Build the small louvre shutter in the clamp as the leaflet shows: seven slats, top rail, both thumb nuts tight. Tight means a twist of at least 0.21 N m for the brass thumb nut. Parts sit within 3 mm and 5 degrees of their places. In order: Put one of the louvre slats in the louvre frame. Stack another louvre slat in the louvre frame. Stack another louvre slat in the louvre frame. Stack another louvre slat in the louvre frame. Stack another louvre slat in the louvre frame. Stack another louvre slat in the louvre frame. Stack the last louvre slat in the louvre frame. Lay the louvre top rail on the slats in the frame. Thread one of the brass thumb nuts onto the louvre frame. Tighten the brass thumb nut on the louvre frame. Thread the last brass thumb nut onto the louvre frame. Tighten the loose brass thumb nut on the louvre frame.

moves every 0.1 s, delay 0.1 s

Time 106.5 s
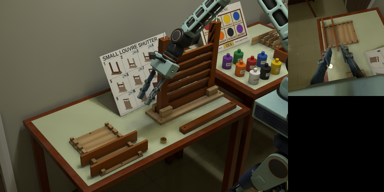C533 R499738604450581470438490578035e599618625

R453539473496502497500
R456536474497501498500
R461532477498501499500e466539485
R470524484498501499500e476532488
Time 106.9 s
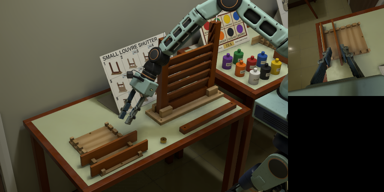C533 R479754592453581465438498579035e578636618

R479517489e484523491
R488510495500501500500e492513495
R495503499e497505499
R498500500e500501501
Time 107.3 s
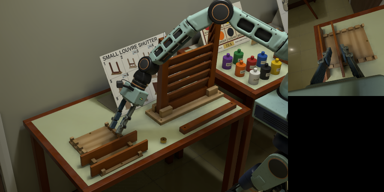C533 R472760588454582464439500579035e570646613

Re500500501
hold
R499502500
R495506497
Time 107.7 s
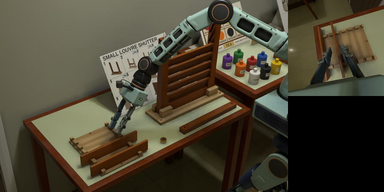C533 R471760588454581465439500579035e570646614

R489512492500500500491
R482519486
R479525483499500501500
R479527483
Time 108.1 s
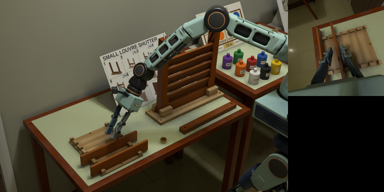C533 R466767583454581464439500579026e566652610

R482526487
R484524488
R488521491
R492515494
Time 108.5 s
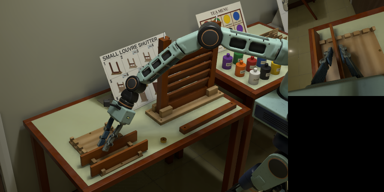C533 R458778577454581464439501579026e561667605

R495508497
hold
hold
hold
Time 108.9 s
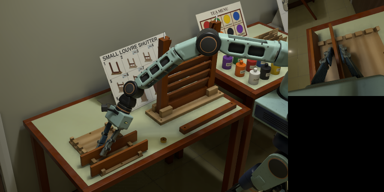C533 R456781576454581464439500579026e560672602

R500500500500500500475
R500500500
hold
hold
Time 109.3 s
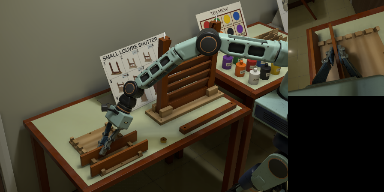C533 R456781576454581464439500579011e560672602

hold
hold
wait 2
R500494500
R500487501
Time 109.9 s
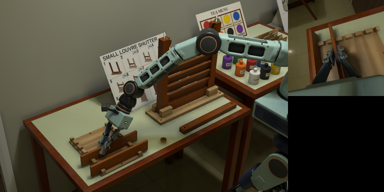C533 R456781576454581464439500579010e560672603

R503476503501500500500
R509466506
R516458512501499500500
R525454517502498500500
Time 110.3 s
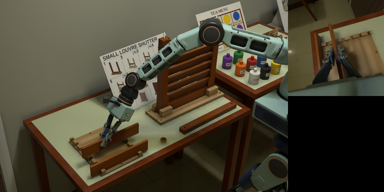C533 R459769578453581465439499579010e562663603

R533454522502497500500
R538455524502497500500
R542458526503496500500
R544460527503496500500
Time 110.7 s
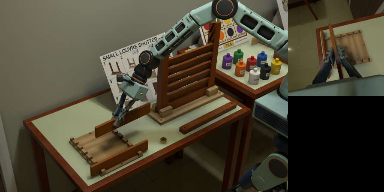C533 R473750588452581466437495577010e572640611

R546462527503497500500
R547465528502497501500
R549466529502497501500
R549468530503497501500
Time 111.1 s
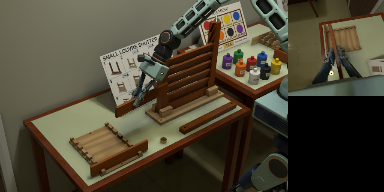C533 R494734600452581468434490574010e591621618

R549470531503497502500
R548472532502498502500
R549472535502499502500
R549472536503499503500
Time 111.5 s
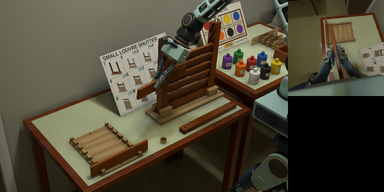C533 R514721613449581471433484572010e612608620

R547473537503500503500
R544474539503501503500
R541474543503502503500
R539473546503502504500
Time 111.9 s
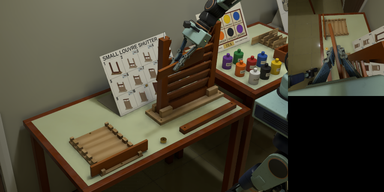C533 R534709630444579475435476572010e630599613

R534473548503503504500
R529473550503505504500
R522476546503505503500
R516480540503505503500
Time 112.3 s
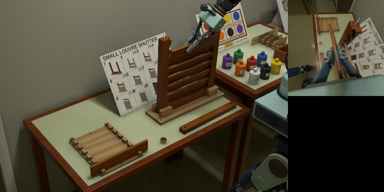C533 R549698650438577483441469575010e639596607

R509486528502504502500
R505492517
R502496508501501501500
R500499503
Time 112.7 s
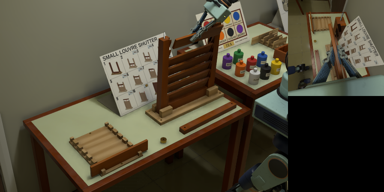C533 R552693660436575487445466576010e640596607

hold
hold
R499500501
R497499503
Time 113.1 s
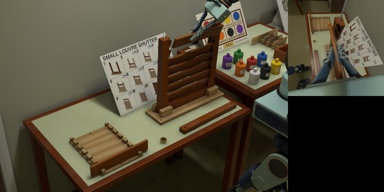C533 R552692661435575488445465576010e641596607

R495500504500501499500
R494500505
R494500503
R494500501
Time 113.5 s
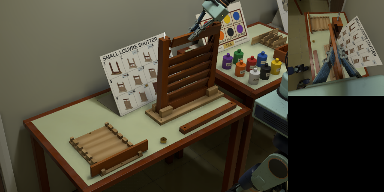C533 R550693663436575488446466577010e640596609

R495502502501498500500
R496504504501497499500
R496510505
R496516506500499500500
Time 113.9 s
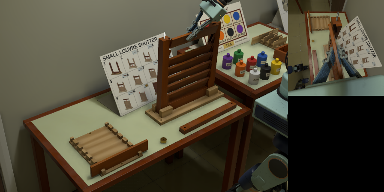C533 R548694664437576487443466575010e639597612

R495522507
R495525507
R495524507
R496521506
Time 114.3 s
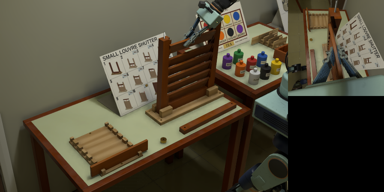C533 R546704667436576486443466575010e637600620

R498513504
R499507502
hold
R500502500
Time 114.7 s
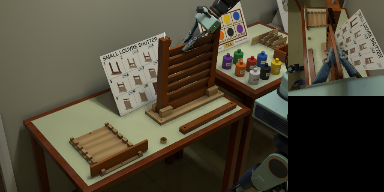C533 R545708668436576486443465575010e635603625

hold
hold
R500500500
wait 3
R500500500500500500515
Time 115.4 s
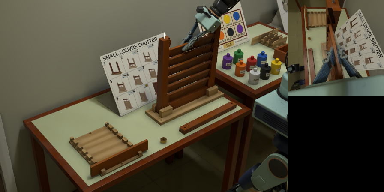C533 R545708668436576486443466575010e635603625

hold
hold
hold
R500498499
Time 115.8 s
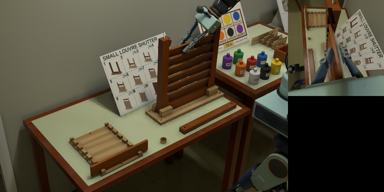C533 R545708668436576486443466575025e635603625

R502494498
R504487493500500499509
R506477486
R504471476499498499500
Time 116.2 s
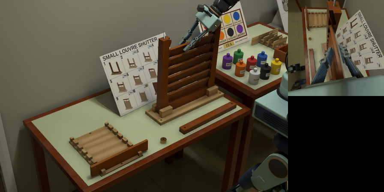C533 R546706667437576486443466575027e636601622

R498477463497496498500
R491488452496495497500
R483498445495495497500
R478508443495495496500
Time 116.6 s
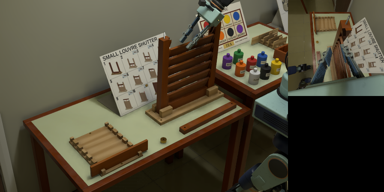C533 R545696652439577481439470573035e638597609

R474517447495496496500
R470524449495498496500
R469528453496499497500
R467532455496500497500
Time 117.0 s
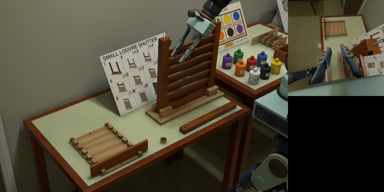C533 R534703629445579473434479572035e633597609

R466535457496501497500
R466536461497502497500
R466537462497503497500
R465539463497503497500
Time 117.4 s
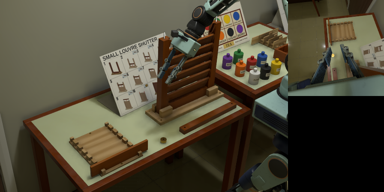C533 R520717610449580468433487573035e619603616

R465540465497503498500
R465541465497503498500
R465540466498504498500
R465540467498504498500
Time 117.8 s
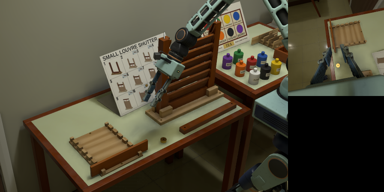C533 R505735594452581466435494576035e599615619

R465541466498503498500
R466540468498503499500
R471535473499502499500
R478526480499501499500
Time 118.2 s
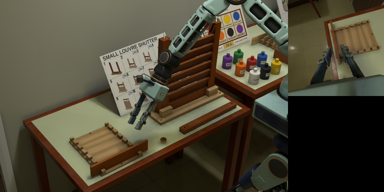C533 R490752579454582465438499579035e580630613

R485517487
R491510493
R496504498
hold
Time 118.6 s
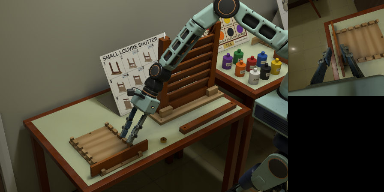C533 R483760572455582464439501579035e573638608

hold
hold
R496504497
R491510493500501500491
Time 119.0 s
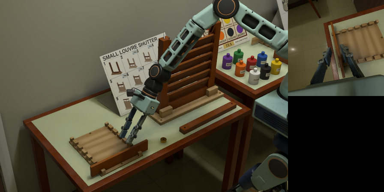C533 R483760572455582465439500579035e573639608

R484518487
R479523485
R479527484
R481527485
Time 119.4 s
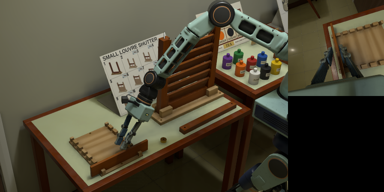C533 R476767567455582465440501580026e567646603

R484525488
R487522491
R491516494
R494509496
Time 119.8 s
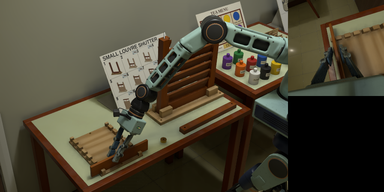C533 R469778562455582465440501580026e562659597

R497504498
hold
hold
R500500501500500501475
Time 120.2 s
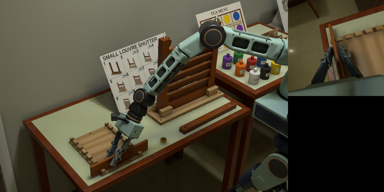C533 R467781561454582465440501580026e561662595

hold
hold
hold
hold
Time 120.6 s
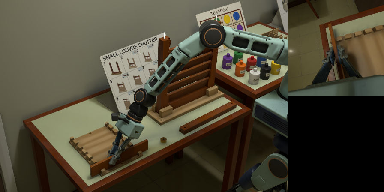C533 R468781561454581465440500580011e561662596

hold
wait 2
R500495500
R501488500
R503477503
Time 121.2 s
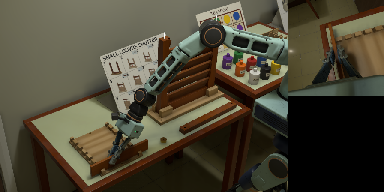C533 R468779561454581465440500580010e561661596

R507468507500500499500
R513461514
R520457520
R527456526500500499500
